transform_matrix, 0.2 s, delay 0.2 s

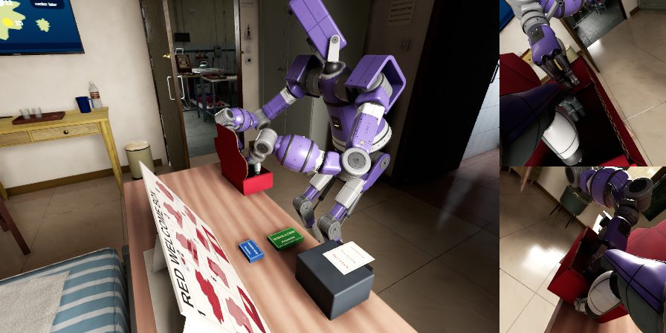R 506 -106 793, 10 10 -99, 1 99 11, 18, tips 15 39 123, 24 72 125, 6 72 124, -10 42 61. L 511 31 777, 6 0 -100, -14 99 -1, 56, tips 15 -11 124, 24 -82 125, 6 -82 125, -10 -40 66. Base. Camera 906 816 1254, -41 -81 -43, -89 46 -2
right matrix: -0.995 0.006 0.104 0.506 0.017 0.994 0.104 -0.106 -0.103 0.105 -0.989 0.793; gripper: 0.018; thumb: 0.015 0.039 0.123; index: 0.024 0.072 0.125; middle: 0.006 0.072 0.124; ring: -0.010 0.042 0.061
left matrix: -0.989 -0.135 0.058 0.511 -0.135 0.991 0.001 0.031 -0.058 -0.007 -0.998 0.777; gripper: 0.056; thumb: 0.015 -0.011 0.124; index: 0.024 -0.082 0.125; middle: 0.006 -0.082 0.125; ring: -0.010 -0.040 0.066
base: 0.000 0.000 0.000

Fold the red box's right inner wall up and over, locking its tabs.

right matrix: -0.995 0.016 0.101 0.508 0.031 0.988 0.150 -0.106 -0.097 0.152 -0.984 0.796; gripper: 0.002; thumb: 0.018 0.061 0.114; index: 0.022 0.062 0.123; middle: 0.006 0.062 0.122; ring: -0.010 0.042 0.060
left matrix: -0.990 -0.136 0.050 0.509 -0.135 0.991 0.024 0.035 -0.053 0.017 -0.998 0.762; gripper: 0.041; thumb: 0.018 -0.014 0.124; index: 0.023 -0.077 0.126; ring: -0.010 -0.040 0.065
